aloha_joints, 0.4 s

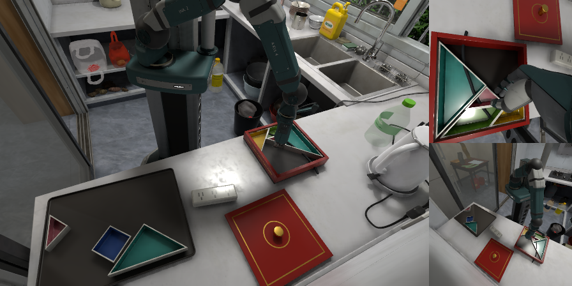R joints -75 51 95 34 85, 162 522 843, -59 11 -80, 79 -14 -60, 16, tips 15 31 125, 21 61 125, 4 63 125. Torso joints 680. Base. Camera 809 308 1494, -65 -6 -76, -15 99 5
[-1.312, 0.887, 1.653, 0.600, 1.490, 0.16, 0.015, 0.031, 0.125, 0.021, 0.061, 0.125, 0.004, 0.063, 0.125, 0.680, 0.000, 0.000, 0.000]

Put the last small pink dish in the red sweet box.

[-1.164, 0.798, 1.828, 0.513, 0.996, 0.17, 0.015, 0.031, 0.125, 0.021, 0.062, 0.125, 0.004, 0.063, 0.125, 0.680, 0.000, 0.000, 0.000]
